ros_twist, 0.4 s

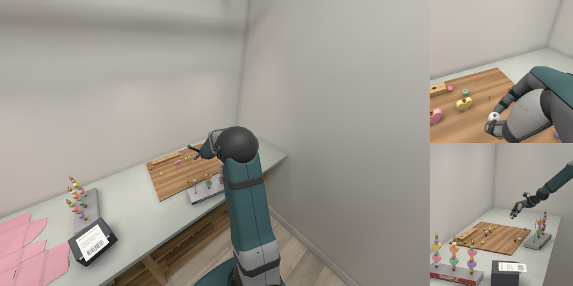R 690 -57 132, 40 40 -82, 71 -71 1, 6, tips 16 31 125, 16 60 126, 6 44 67. Base. Camera 20 135 717, 74 -35 -57, -43 -90 0

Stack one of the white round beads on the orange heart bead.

twist: {linear: {x: -0.219, y: -0.022, z: 0.080}, angular: {x: 0.00, y: 0.01, z: -0.10}}
gripper: {position: 0.000}
thumb: {thumb_x: 0.000, thumb_y: 0.000, thumb_z: 0.000}
index: {index_x: 0.000, index_y: 0.000, index_z: 0.000}
middle: {middle_x: 0.000, middle_y: 0.000, middle_z: 0.000}
cmd_vel: {linear: {x: 0.000, y: 0.000}, angular: {z: 0.000}}
